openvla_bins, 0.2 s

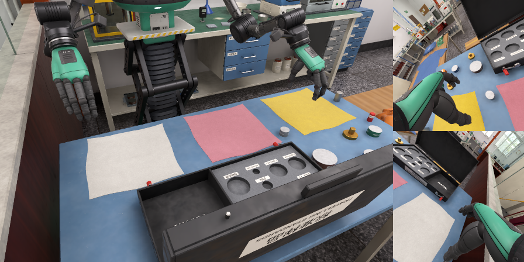R -281 -75 655, 0 79 61, 46 55 -70, 96, tips 15 -12 123, 21 106 124, 4 106 125, -13 107 122, -28 104 102. L 347 -134 827, -1 79 61, -66 -47 59, 81, tips 15 1 125, 24 -96 126, 6 -95 125, -10 -40 66, -21 -39 60. Base. Camera 546, 1 -79 -61

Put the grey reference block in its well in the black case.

128 128 128 128 128 128 255 128 128 128 128 128 128 128 128 128 128 128 128 128 128 128 121 144 131 127 140 137 198 128 127 128 128 131 128 129 132 129 128 128 128 128 128 128 128 128 128
